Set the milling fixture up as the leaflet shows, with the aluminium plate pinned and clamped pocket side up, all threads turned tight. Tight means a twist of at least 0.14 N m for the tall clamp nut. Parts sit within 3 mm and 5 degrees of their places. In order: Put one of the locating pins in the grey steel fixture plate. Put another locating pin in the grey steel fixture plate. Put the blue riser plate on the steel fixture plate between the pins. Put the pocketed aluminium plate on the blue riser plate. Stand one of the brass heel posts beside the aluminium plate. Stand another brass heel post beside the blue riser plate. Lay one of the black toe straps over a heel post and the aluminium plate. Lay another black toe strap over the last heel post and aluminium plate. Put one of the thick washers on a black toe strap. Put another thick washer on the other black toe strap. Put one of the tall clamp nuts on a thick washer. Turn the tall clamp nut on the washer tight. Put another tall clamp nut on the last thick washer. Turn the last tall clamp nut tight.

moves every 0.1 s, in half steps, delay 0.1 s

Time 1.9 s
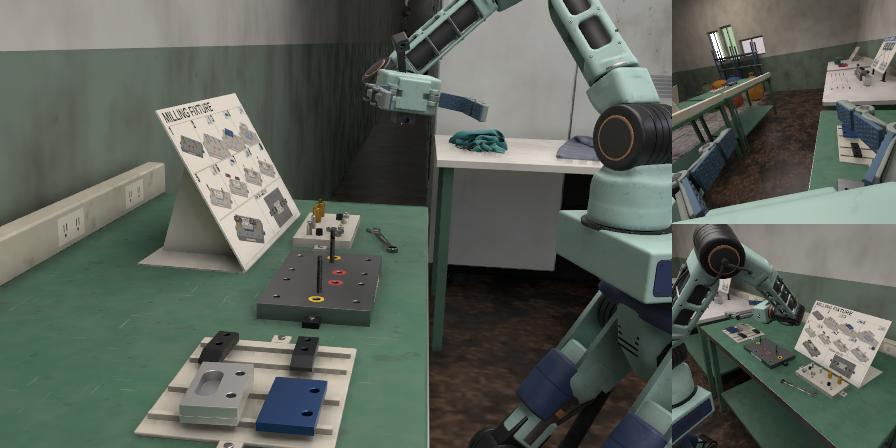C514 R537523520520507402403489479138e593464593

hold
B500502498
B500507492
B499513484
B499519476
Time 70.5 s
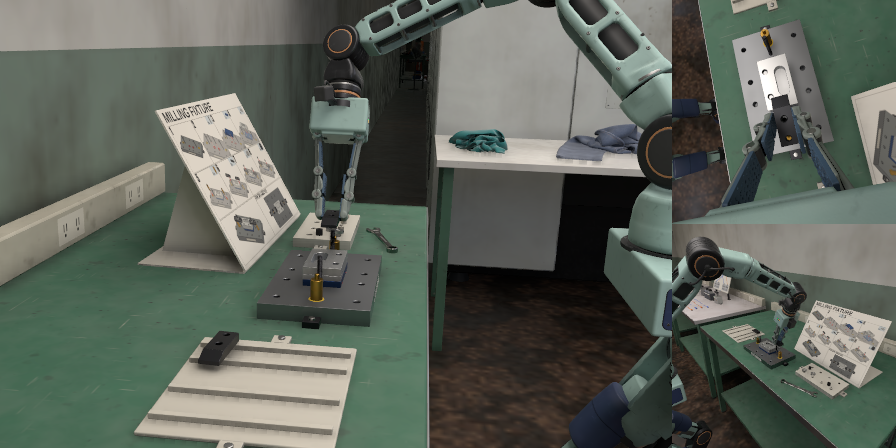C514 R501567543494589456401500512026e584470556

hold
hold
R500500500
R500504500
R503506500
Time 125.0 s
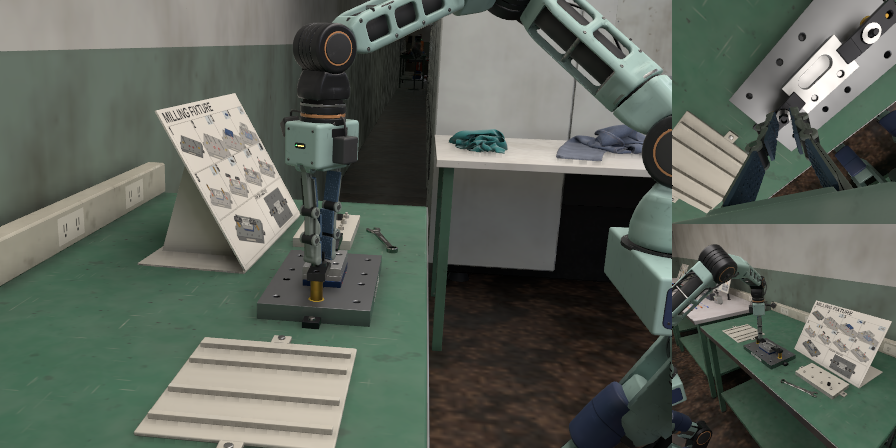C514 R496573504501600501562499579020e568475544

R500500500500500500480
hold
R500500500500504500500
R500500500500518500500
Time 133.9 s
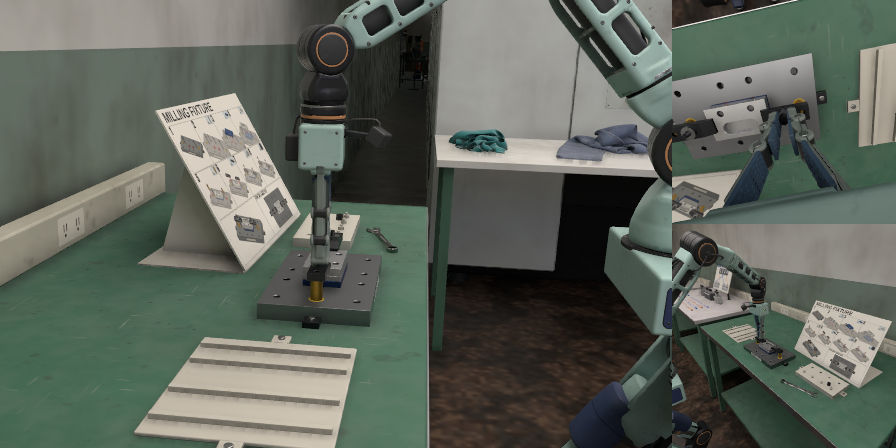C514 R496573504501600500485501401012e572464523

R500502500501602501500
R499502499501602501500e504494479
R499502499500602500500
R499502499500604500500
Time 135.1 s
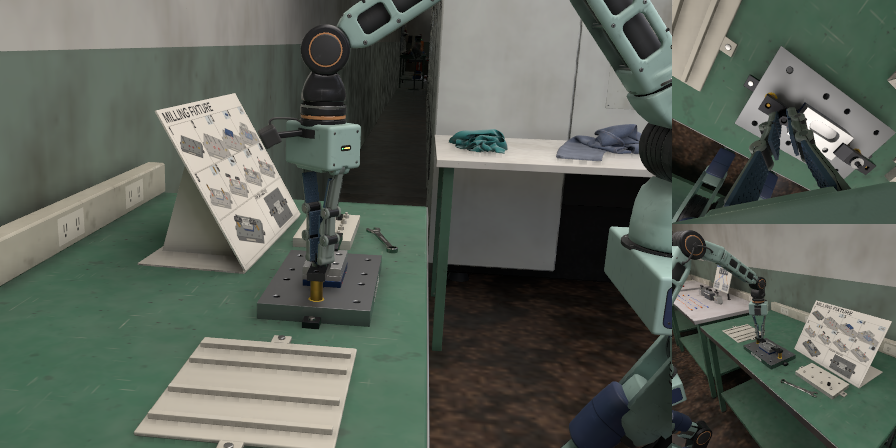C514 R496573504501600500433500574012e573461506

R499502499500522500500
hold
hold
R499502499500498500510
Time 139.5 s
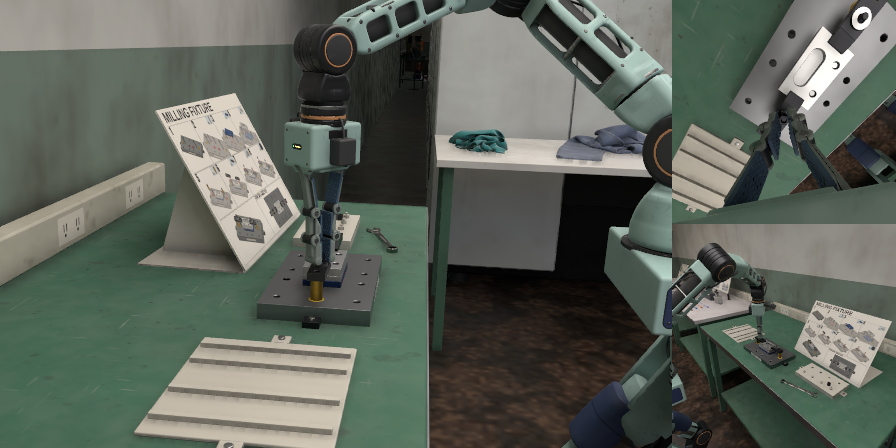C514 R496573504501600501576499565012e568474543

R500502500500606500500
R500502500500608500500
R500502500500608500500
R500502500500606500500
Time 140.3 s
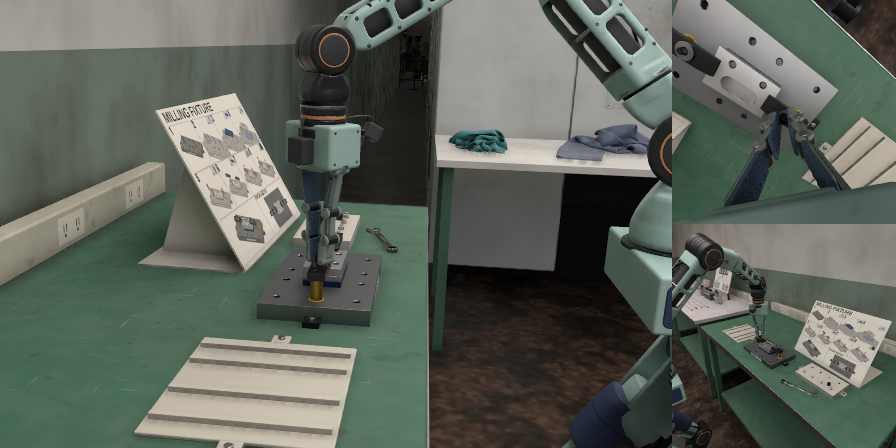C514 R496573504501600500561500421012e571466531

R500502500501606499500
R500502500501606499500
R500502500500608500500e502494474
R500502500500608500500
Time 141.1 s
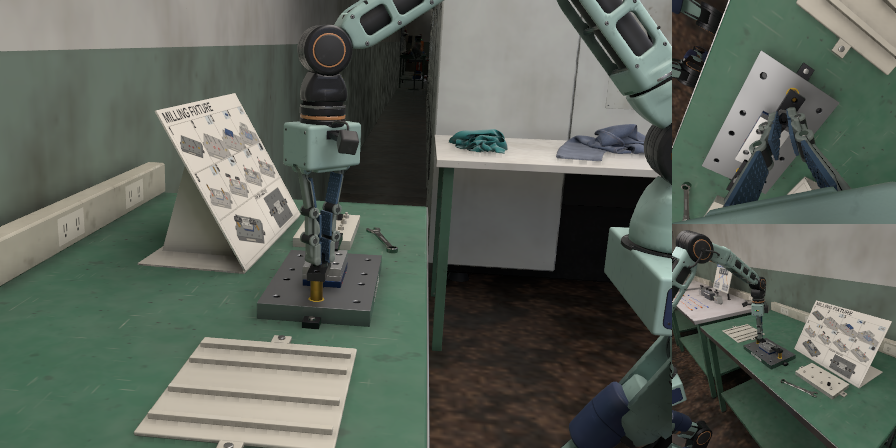C514 R496573504501600500417501445012e572462517

R499502499500570500500e500498489
R499502499500538500500
R499502499500524500500
R499502499500522500500
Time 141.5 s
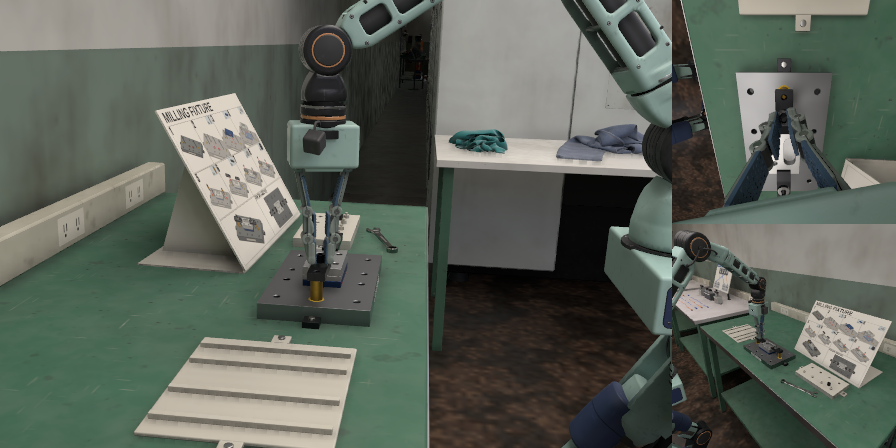C514 R496573504501600500401501488012e573462514

R499502499500522500500
R499502499500522500500
R499502499500528500500
R499502499500532500500
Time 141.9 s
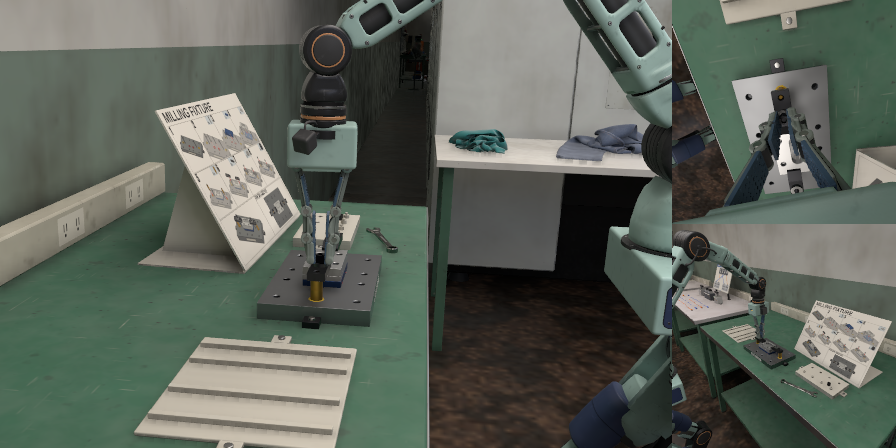C514 R496573504501600501400501505012e573461513

R499502499500524500500
R499502499500514500500
R499502499500508500500
R499502499500506500500
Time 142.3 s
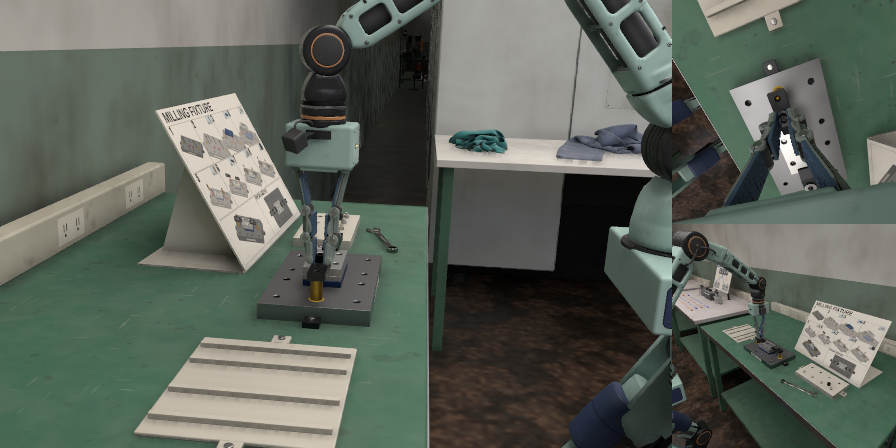C514 R496573504501600500402501520012e573461511

R499502499500506500500
R499502499500506500500
R499502499500508500500
R499502499500508500500
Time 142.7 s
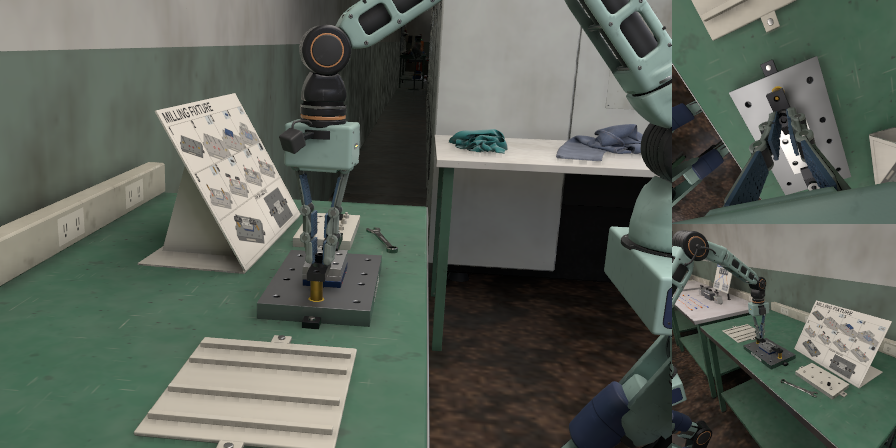C514 R496573504501600500403501524012e573461511

R499502499500506500500
hold
hold
hold
R499502499500508500500
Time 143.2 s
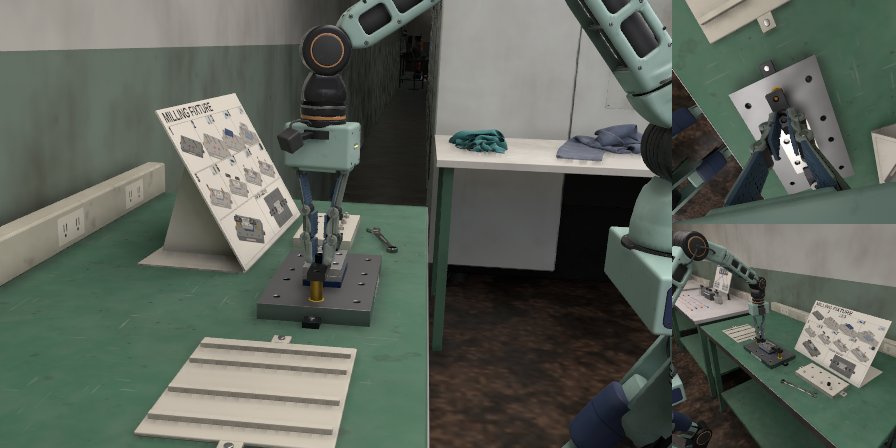C514 R496573504501600501404501528012e573461511

R499502499500516500500
R499502499500520500500
R499502499500522500500
R499502499500522500500
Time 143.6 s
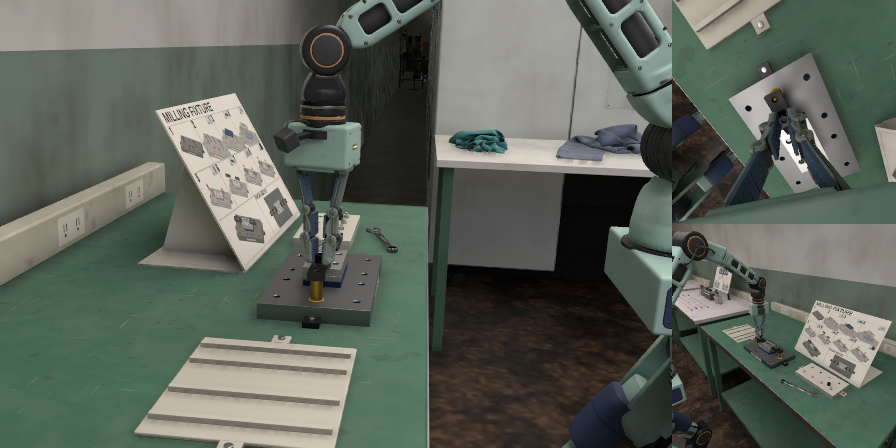C514 R496573504501600501407500536012e573461510

R499502499500520500500
R499502499500512500500
hold
hold
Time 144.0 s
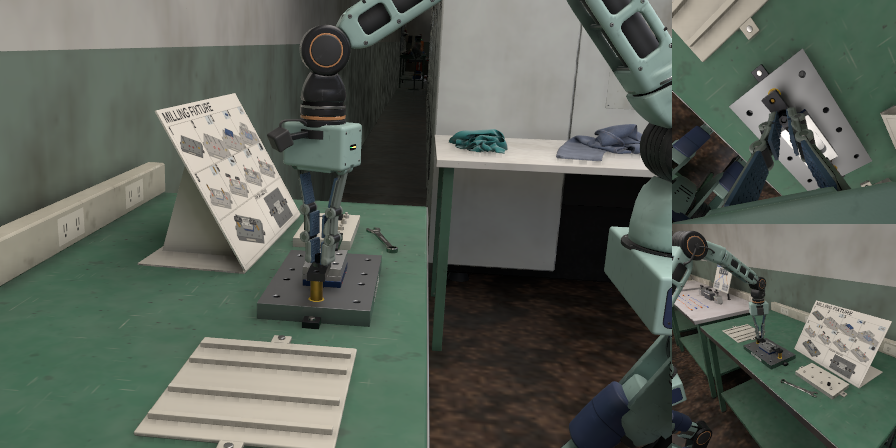C514 R496573504501600501412500548012e573461509

R499502499500510500500
R499502499500520500500
R499502499500524500500
R499502499500522500500
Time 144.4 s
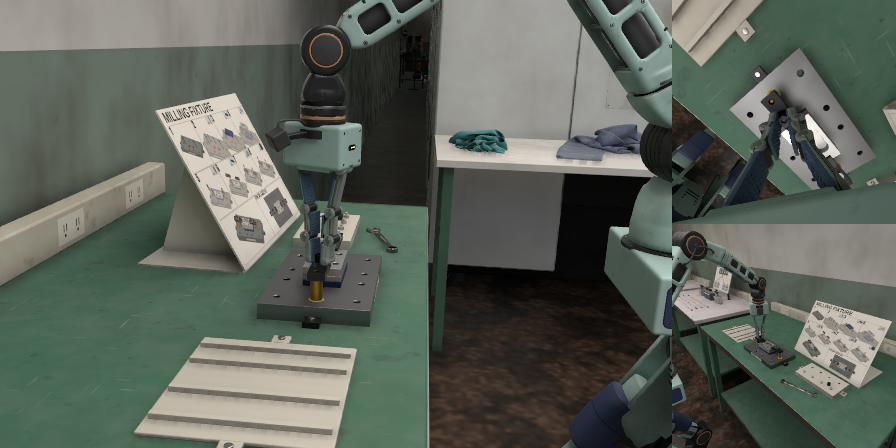C514 R496573504501600501416500554012e573461508

R499502499500514500500
hold
hold
R499502499500512500500
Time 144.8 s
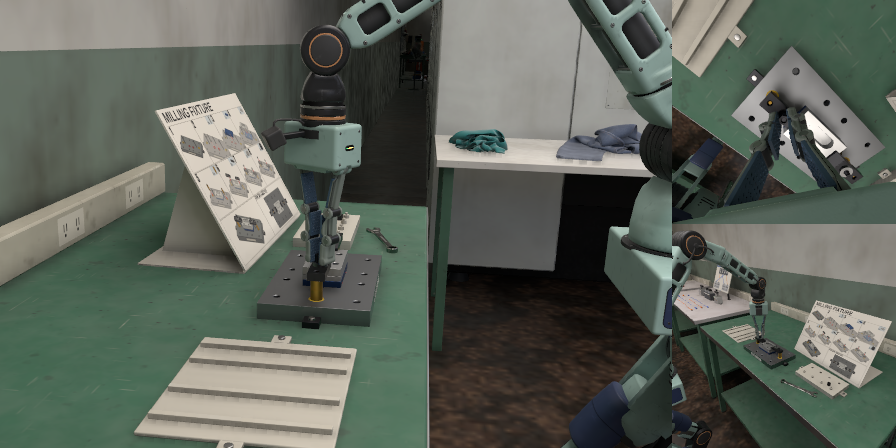C514 R496573504501600501422500562012e573461508

R499502499500524500500
R499502499500528500500
R499502499500526500500
R499502499500518500500
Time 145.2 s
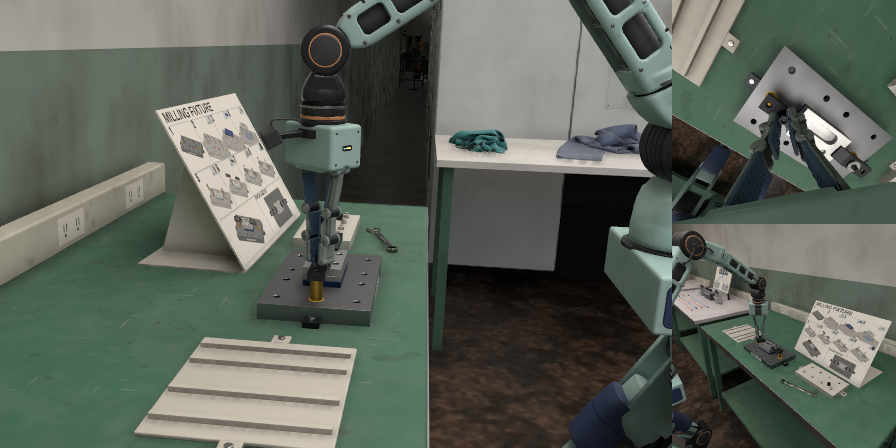C514 R496573504501600501430500572012e573461507

hold
hold
R500500500500500500500
hold
hold
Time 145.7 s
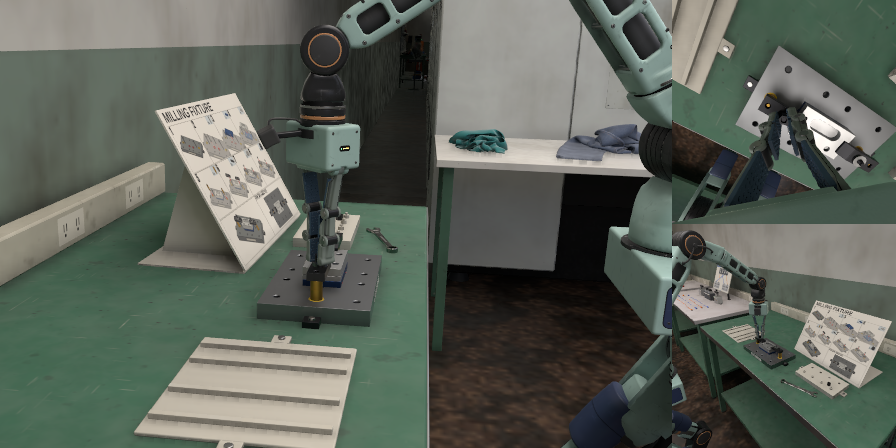C514 R496573504501600501435500576012e573461506

hold
R500500500500500500513
hold
hold
R499502501
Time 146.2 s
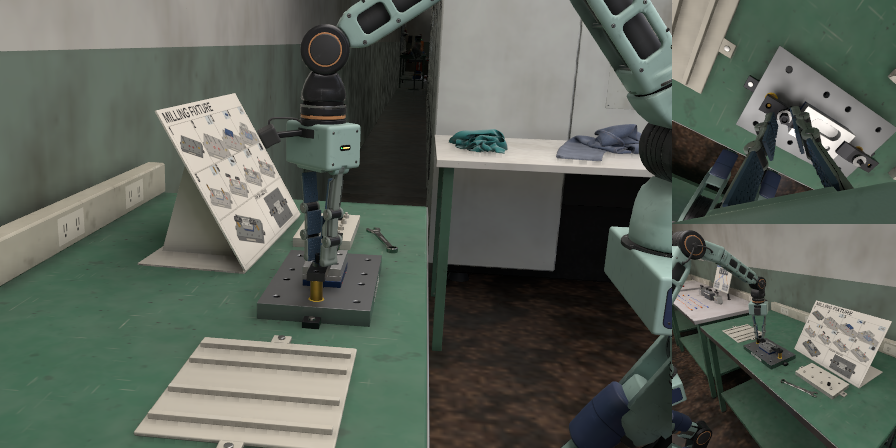C514 R496573504501600500435500576026e573461506

hold
R500488508500502500500
R502474518500504500500
R503472549
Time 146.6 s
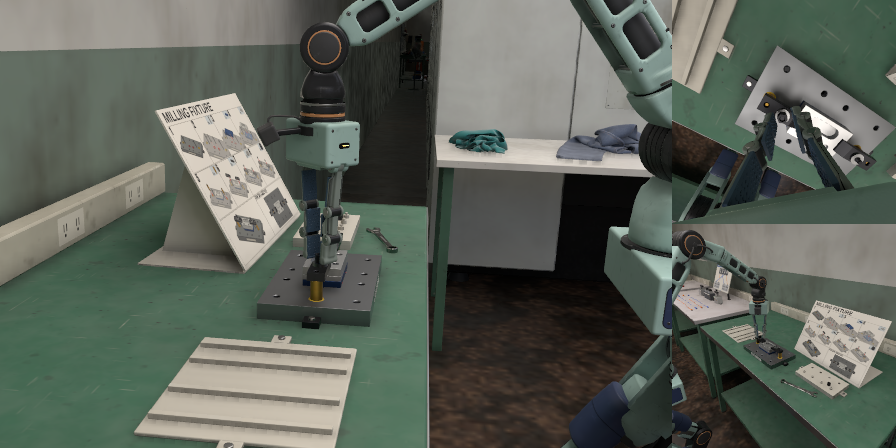C514 R496571505501600501436500577025e574461506

R505478585500498500500
R507488609500494500500
R509496619500490500500
R508500620500488500500
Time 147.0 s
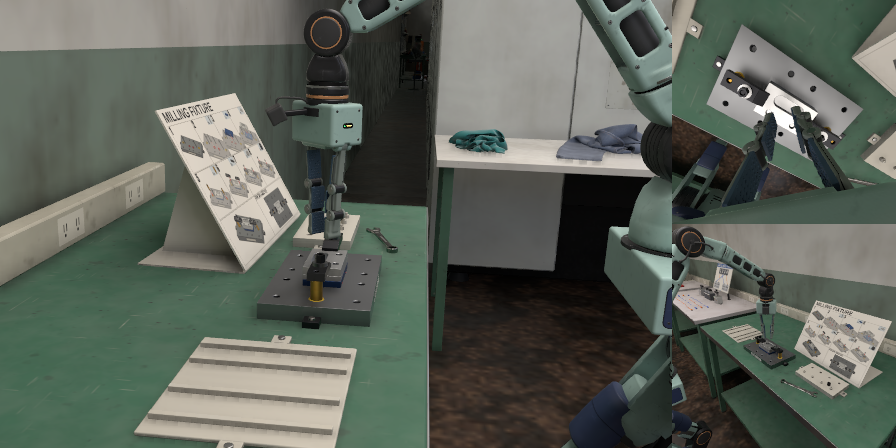C514 R498567524501600500434500575025e576459512

R508500623500488500500
R508500623501488501500
R508500623501486501500
R506498621501486501500e493518557
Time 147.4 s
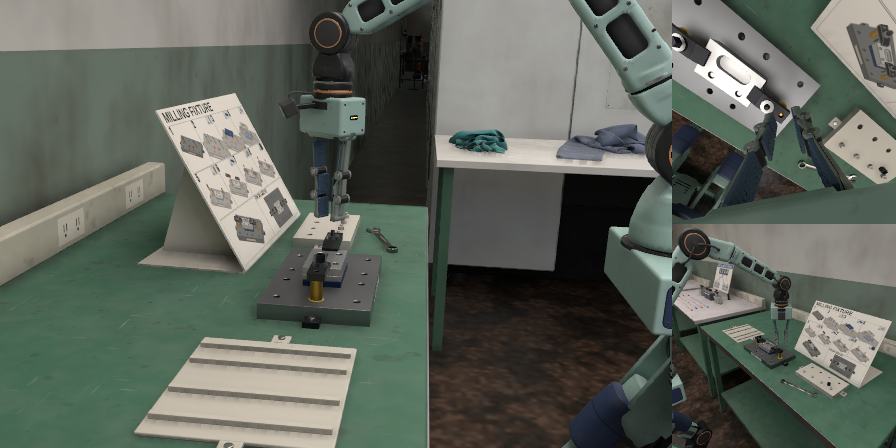C514 R500567548501600500428500570025e575461523

R508500623501488499500e493522560
R508500626501488499500
R508500620501486501500
R508500620501486501500
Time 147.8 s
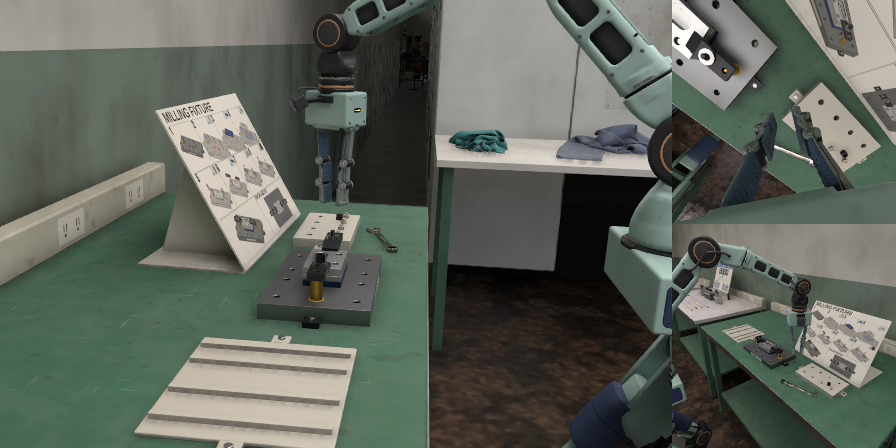C514 R502567579501600500421501561025e573466536

R509498621501488501500
R509504621501490501500
R509508621501490501500
R506528607500492500500
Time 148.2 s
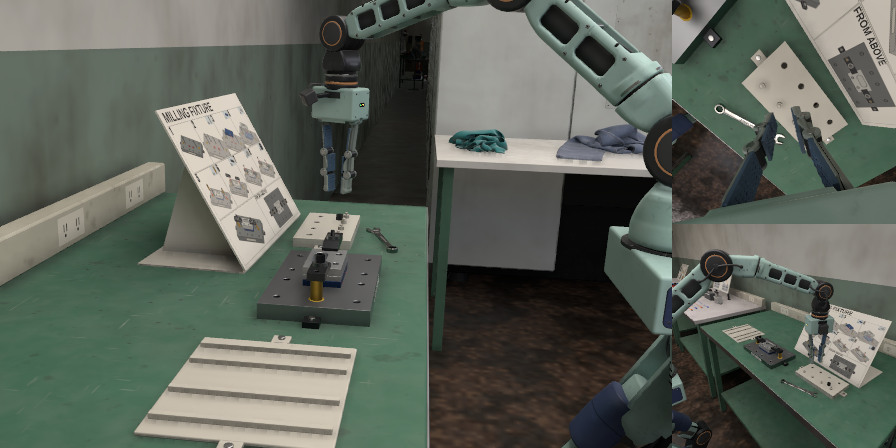C514 R504567605501600500415500553025e571475549

R505548582
R501552548
R501542520
R500526506
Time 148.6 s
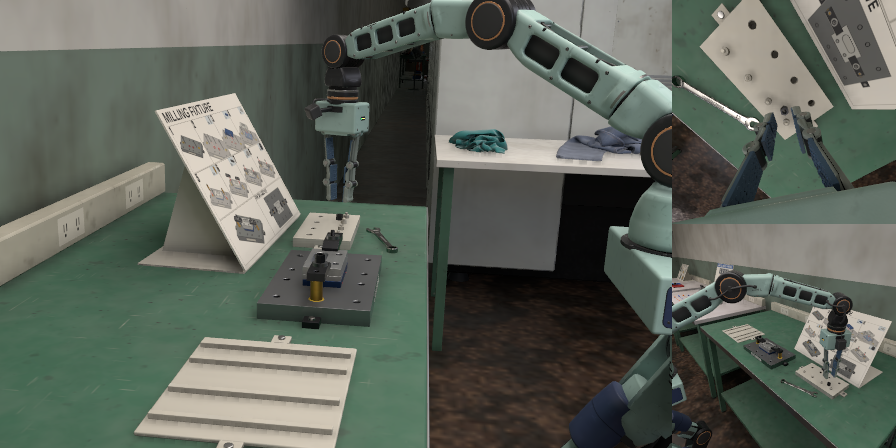C514 R505577621501600499414501551025e568490561

R500508500503500500500
hold
R499500499
hold
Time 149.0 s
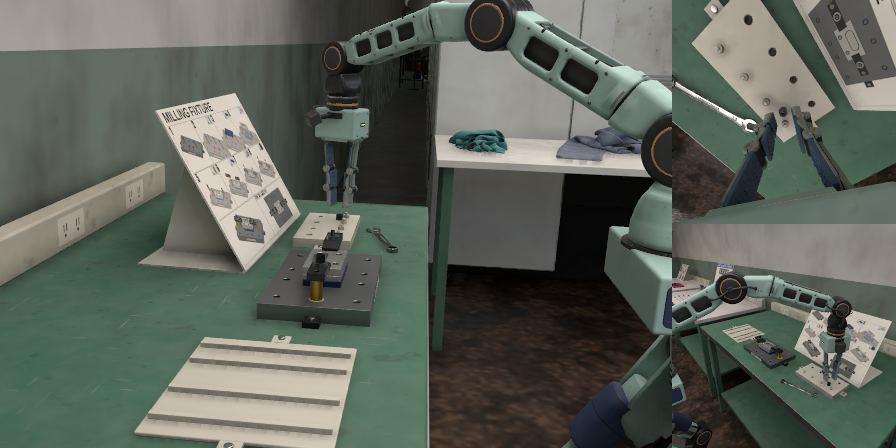C514 R505579621501600501414501551026e567491561

R500508500
R501516499500498500500
R501524499
R503526500
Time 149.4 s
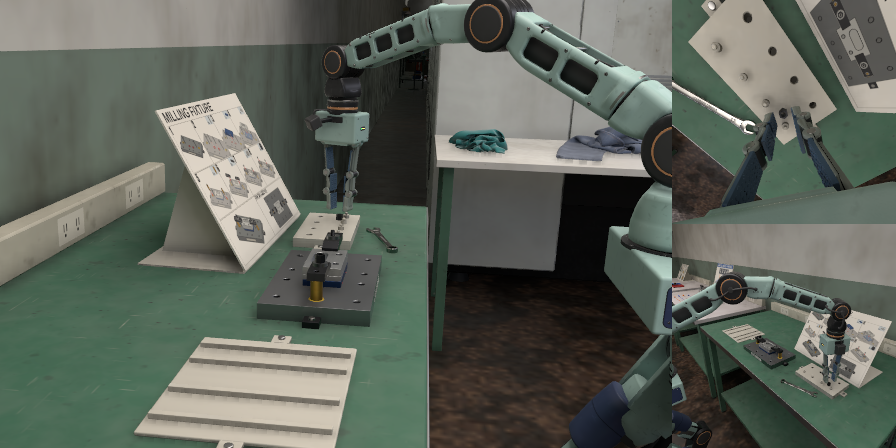C514 R505581621501600501414501550025e567491562

R500524500
R500518500
R500510500
hold
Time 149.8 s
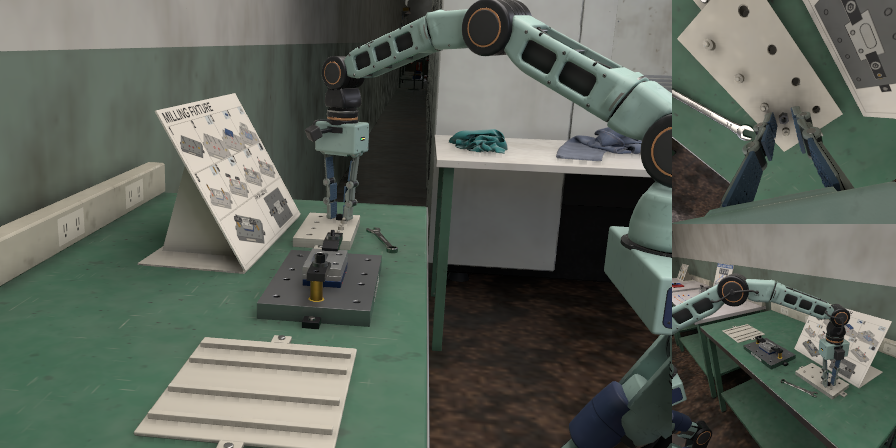C514 R506586621501600501413501550025e567493562

hold
R500500500501500501490
R500500500501500501490
R500500500500500500477
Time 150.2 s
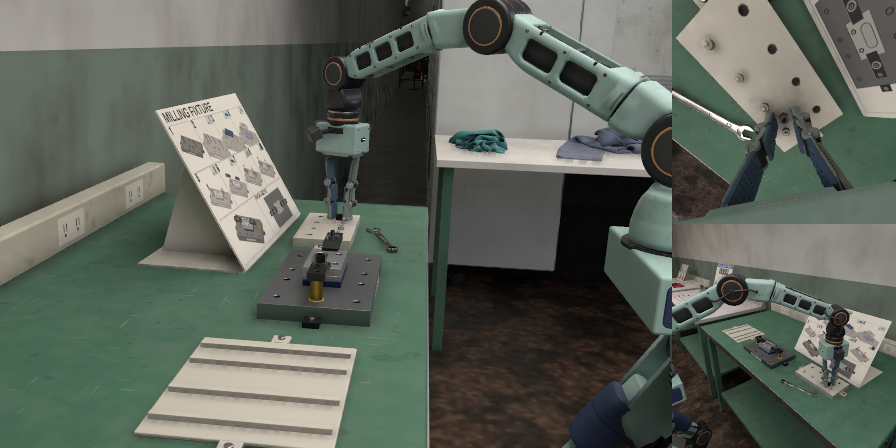C514 R506586621501600501413500550019e567492562

R500500500
hold
hold
hold
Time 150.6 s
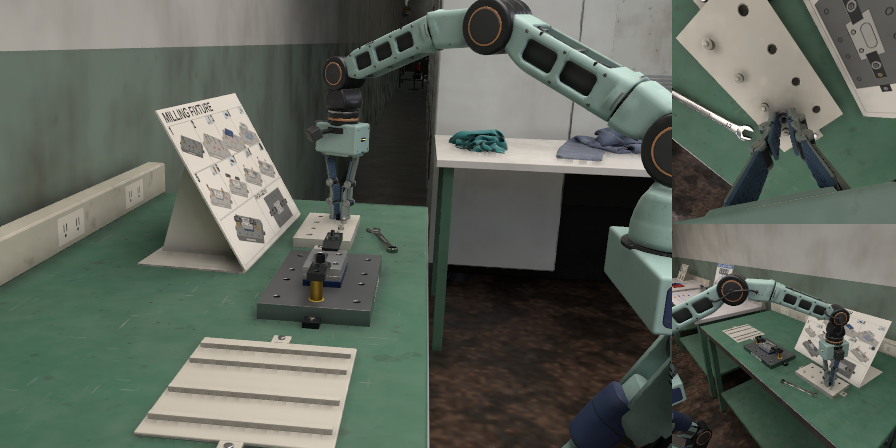C514 R506586621501600501413500550012e567492562

hold
R500492500
R500474500
R500448497500496500500
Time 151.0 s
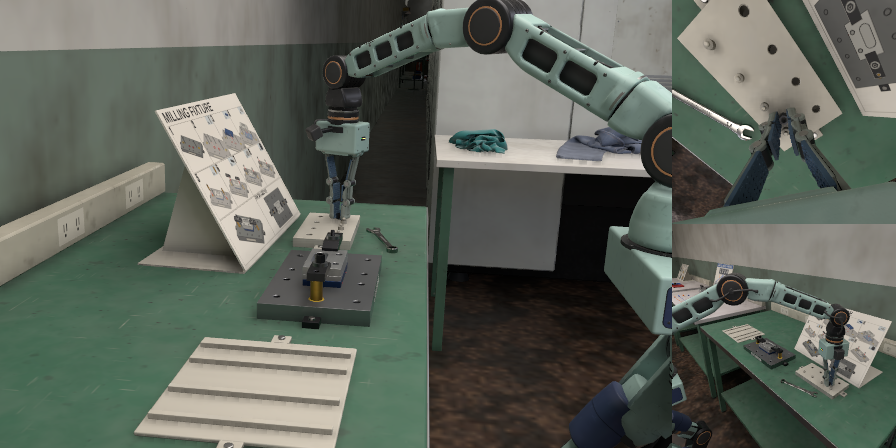C514 R506585621501600501413500550012e567492562

R500420492500490500500
R498412484500478500500
R499430475501456499500
R500458467500440497500
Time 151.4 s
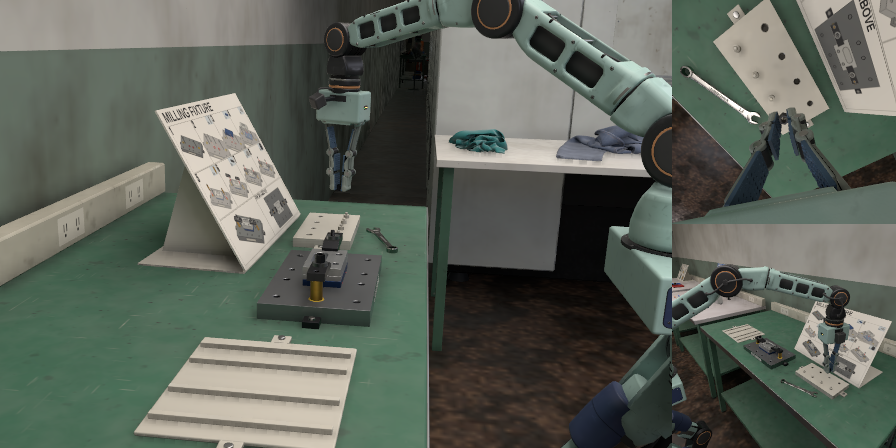C514 R505568619500600502408499538012e569486559

R499474466499434499500e521474492
R499484466500432500500
R500490467500432500500
R498494465500434500500
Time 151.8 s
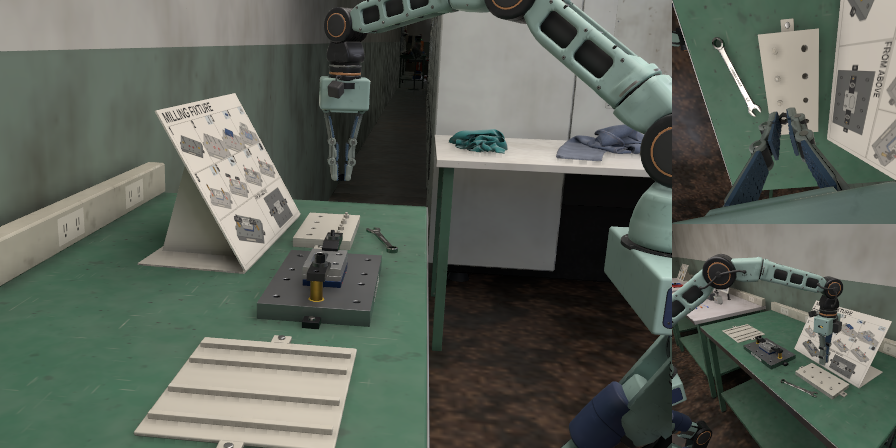C514 R505563612500600502400500495012e573479557

R498498465500434500500
R500500465500434500500
R500498465500434500500
R499500463499434499500
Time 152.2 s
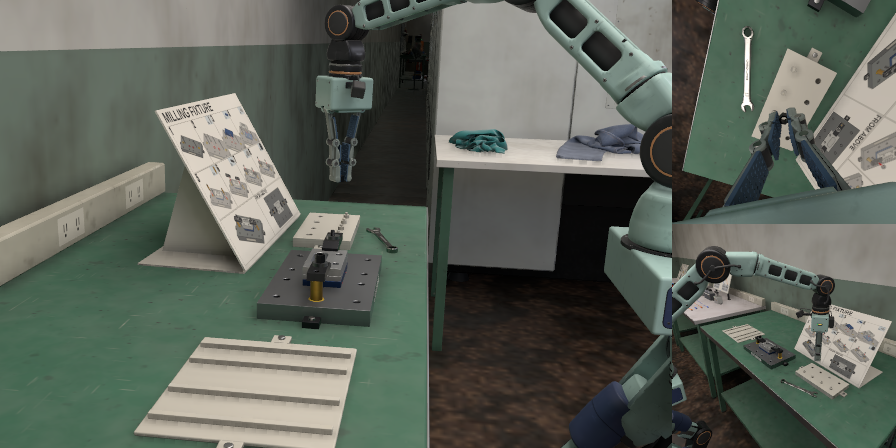C514 R505563604499600502415500447012e577474554

R498500465499434499500
R498500465500434500500
R500500465500432500500
R500500465500434500500
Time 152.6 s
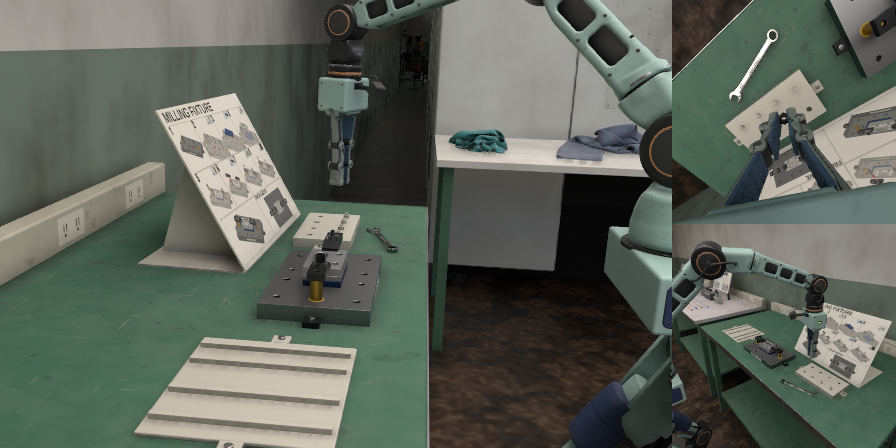C514 R505562596499600501458500409012e579471553

R499502463500434500500e514492502
R499500463500434500500e513492504
R499498466500434500500e511492503
R498500465500434500500
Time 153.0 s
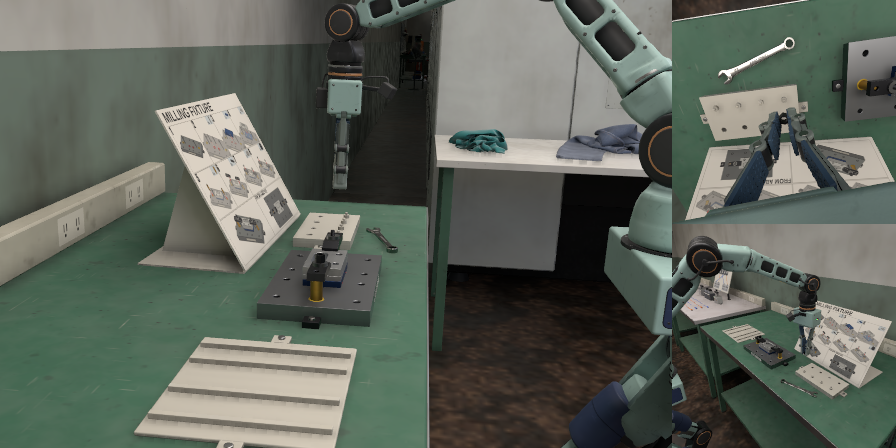C514 R504563588499600500508500400012e582469553

R500502465500434500500
R499500463500434500500
R499500463500434500500
R499500466501434499500
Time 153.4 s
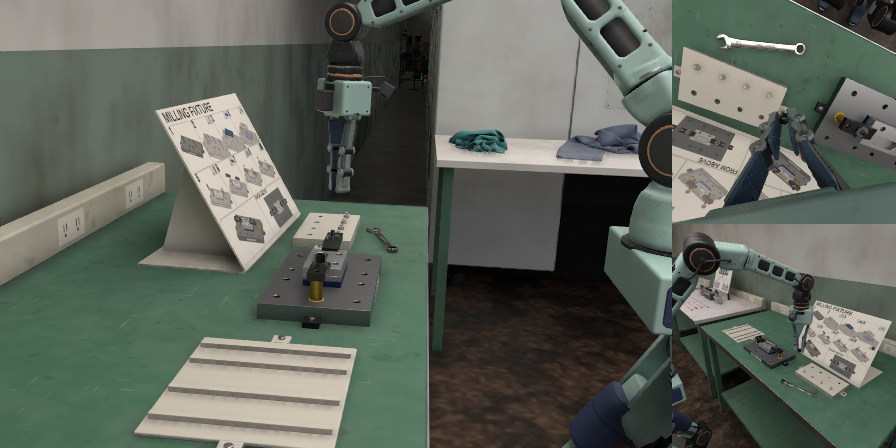C514 R504563580499600500555500417012e584467553

R499500466501434499500
R499500466500434500500
R499500463499434499500
R499500463500432500500
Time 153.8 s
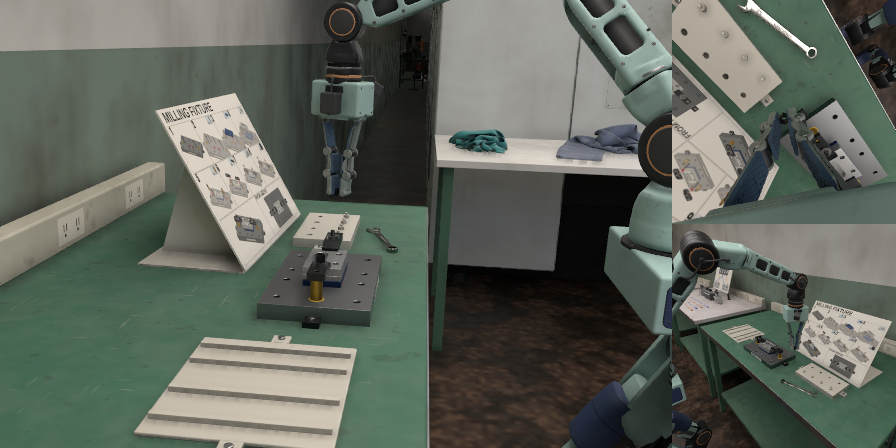C514 R504563573500600500586500449012e585466553

R499502463500432500500e506502508
R499500466500434500500e505504510
R499500466500434500500e503504506
R500500465500434500500e502502504
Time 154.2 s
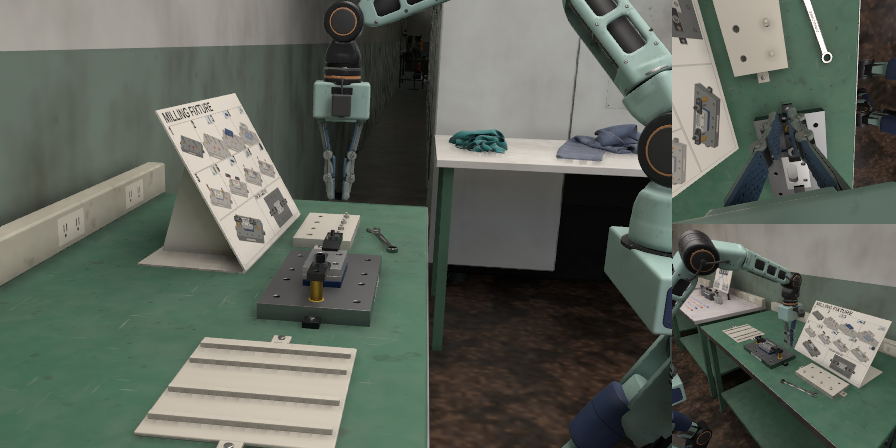C514 R503563565500600500600500498012e586466554

R500500465500434500500e500502506
R499502463501434499500e499504504
R497502456500432500500e497504503
R498502446500440500500e496502499
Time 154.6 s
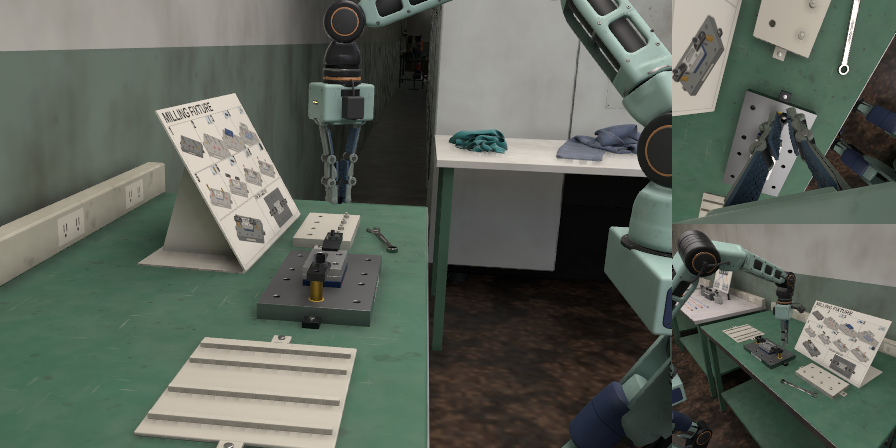C514 R503563556501600501585499553012e587467555

R498508429500458500500e491498492
R498516426500474500500e485500486
R498524446
R499524475
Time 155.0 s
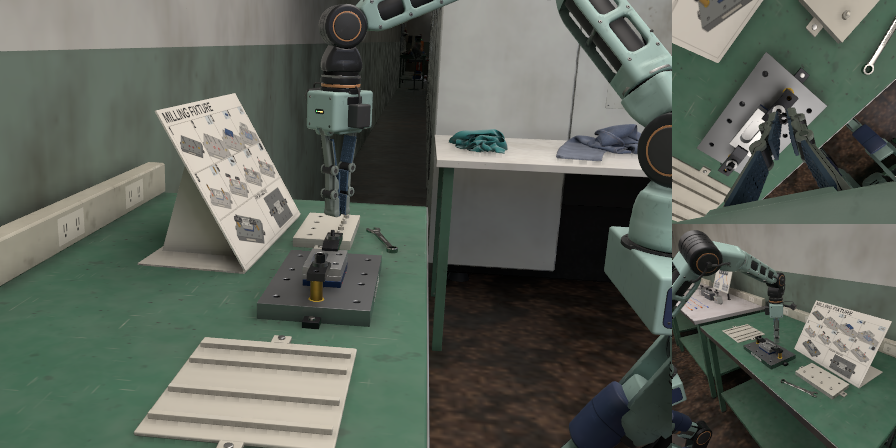C514 R503566541501600501566499575012e585467553

hold
R501504499
R500500500500500500500
hold
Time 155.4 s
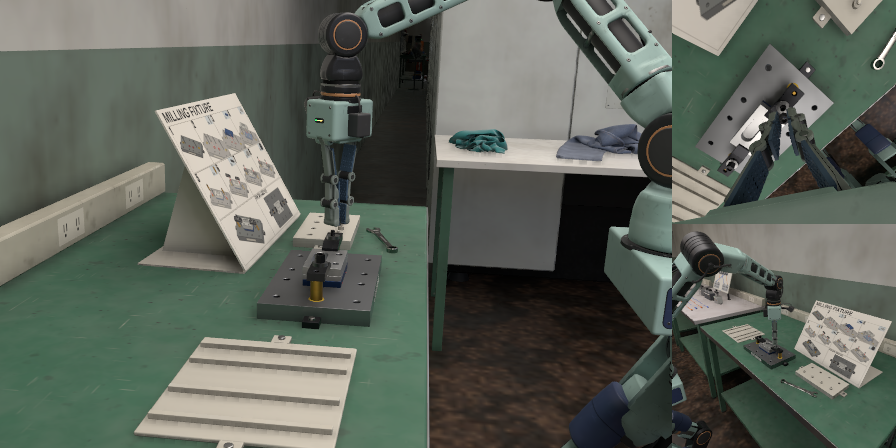C514 R503568540501600501566499575012e583468553

R499500501
R499504504
R496506504
R496506504
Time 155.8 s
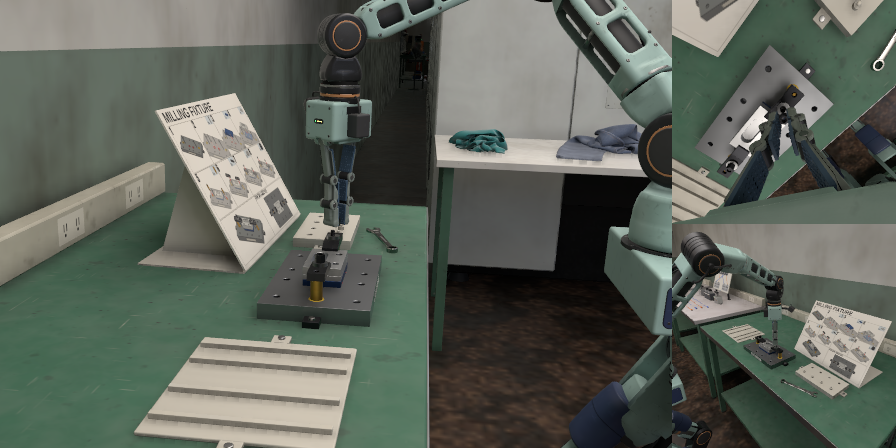C514 R502569540501600501566499575012e583468553

R496504504
R496504504
R496506502
R497506500
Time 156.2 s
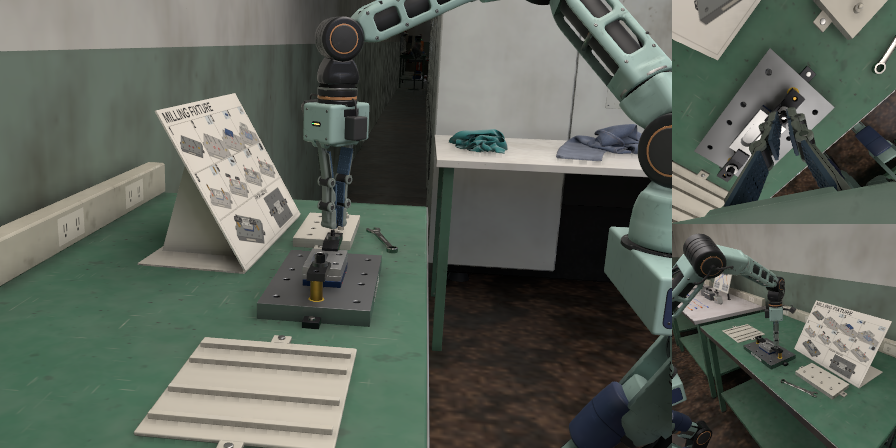C514 R501570541501600501566499575012e582469553

R500506500
R500506500
R500506500
R500508500
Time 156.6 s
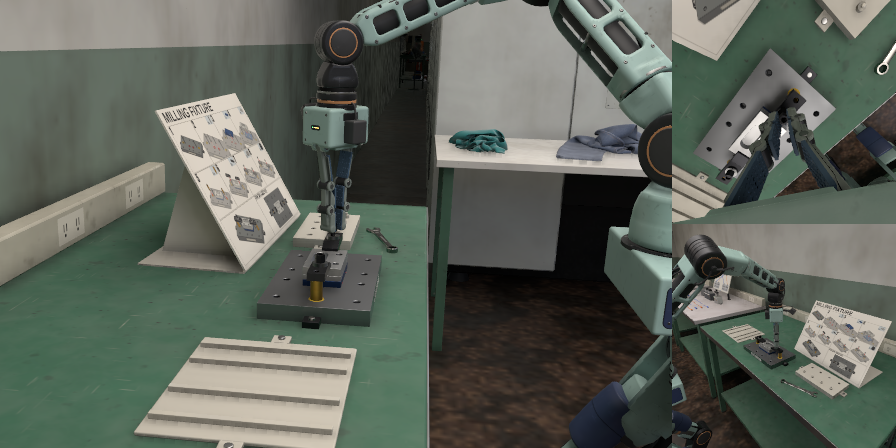C514 R501571541501600501566499575012e582469553

R500508500
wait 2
R499502501
R499502501500502500500
R499502501500516500500
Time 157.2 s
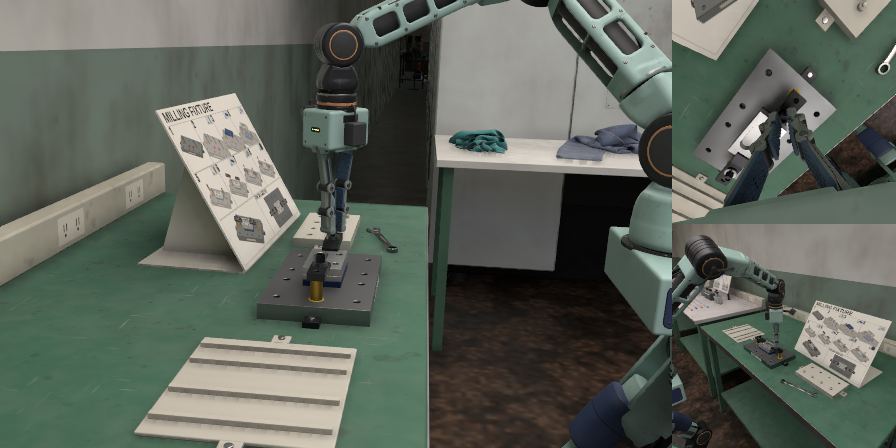C514 R501572541501600501566499575012e581470554

R499502501500536500500
R499502501500566500500
R499502501500596500500
R499502501500610500500
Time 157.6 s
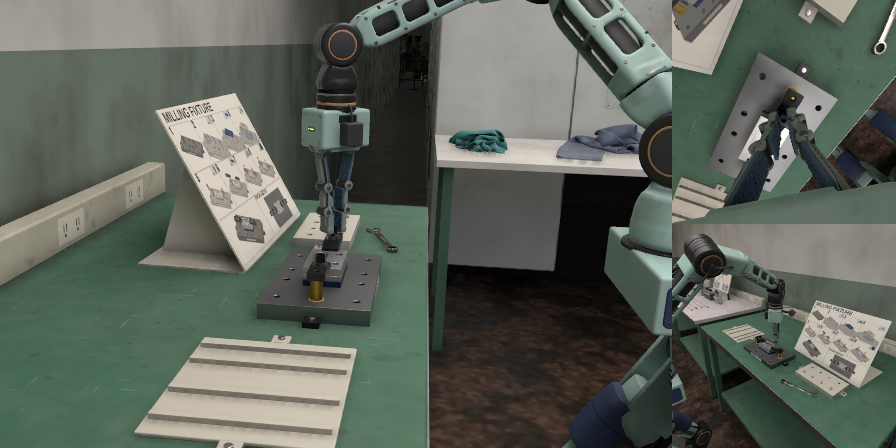C514 R501572541501600501584499554012e581468551

R499502501500608500500
R500502500500608500500e496488472
R500502500501608499500
R500502500501608499500
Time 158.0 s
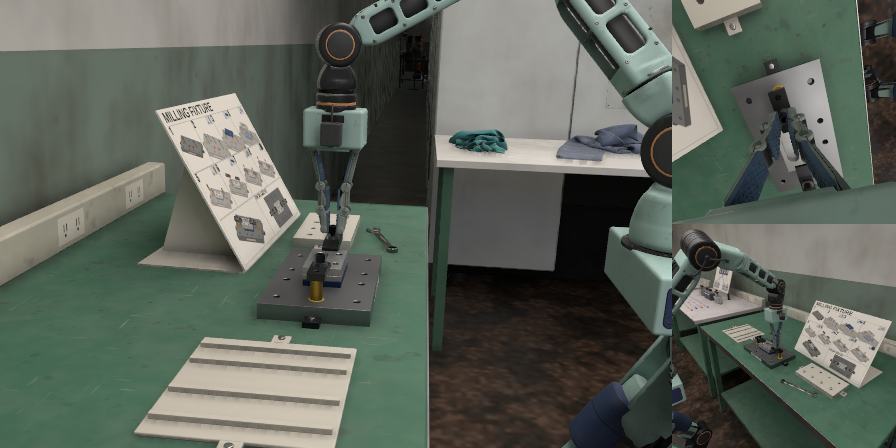C514 R501572541501600500596499473012e580465544

R500502500503610500500
R500502500503612500500
R500502500500608500500
R501502499500610500500e497494477
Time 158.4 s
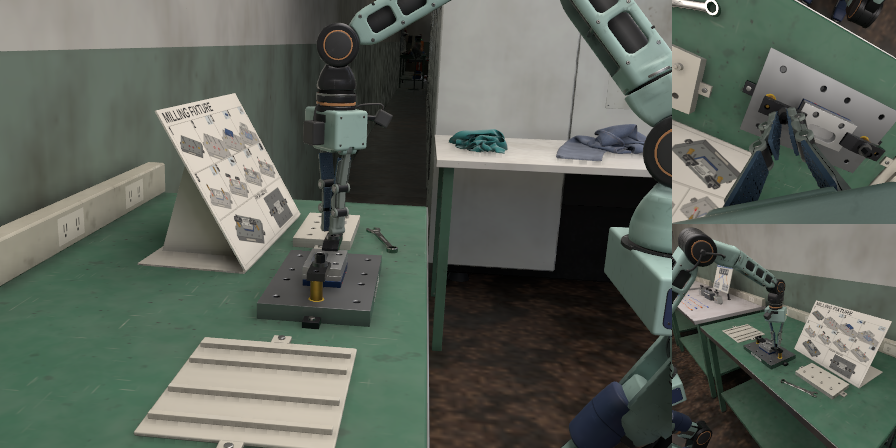C514 R501572541501600501545500411012e579462537

R501502499500608500500
R501502499500608500500
R501502499500608500500
R500502497500612500500
